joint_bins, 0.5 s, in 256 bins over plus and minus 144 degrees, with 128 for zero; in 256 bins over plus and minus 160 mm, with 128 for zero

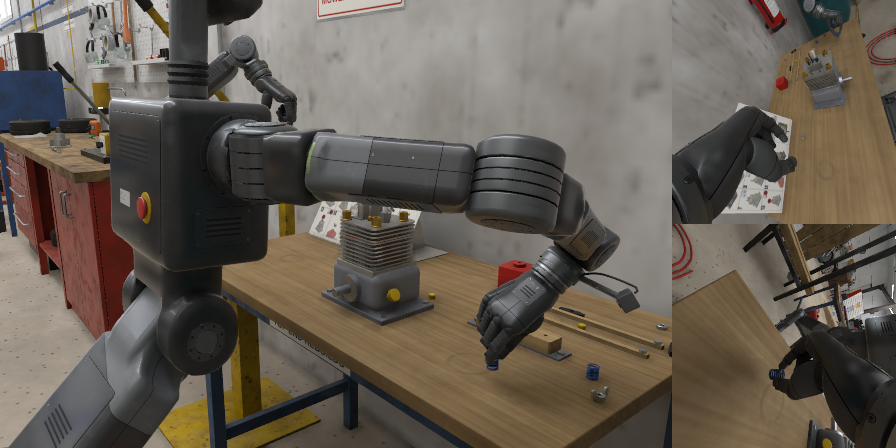R joints 96 69 -116 86 -57 98 4, 336 -393 815, 0 42 -91, -100 1 0, 5, tips 15 33 125, 16 61 126, 6 44 67, -10 41 60, -21 40 55. L joints 86 74 -45 96 114 -96 -30, 409 363 1114, -1 0 -100, -50 87 0, 15, tips 15 -26 124, 15 -68 125, 7 -43 74, -10 -40 66, -22 -39 60. Torso joints 251. Base. Camera -352 -892 1233, 58 78 -24, 80 -60 -1

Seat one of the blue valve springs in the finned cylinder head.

135 125 131 136 135 130 142 0 128 128 128 128 128 128 128 128 128 128 128 128 128 128 128 128 128 128 128 128 128 128 38 128 128 128 128 128 128 128 128 128 128 128 128 128 128 128 128 128 128 128
